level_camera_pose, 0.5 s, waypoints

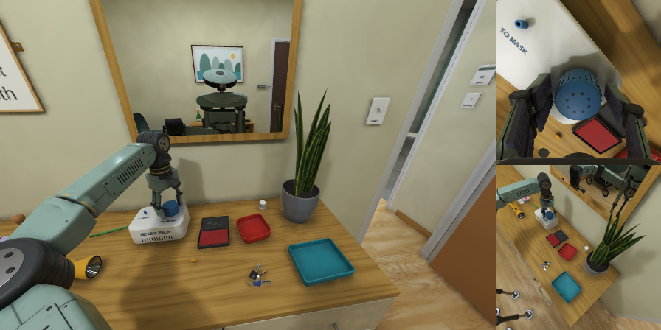R -287 401 486, 0 100 0, 57 0 82, 66. Base. Camera 504, 0 43 90, 100 0 0
R428600371500600500557500582066 B500500500

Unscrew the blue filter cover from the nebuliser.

R428600371500600500593500536037
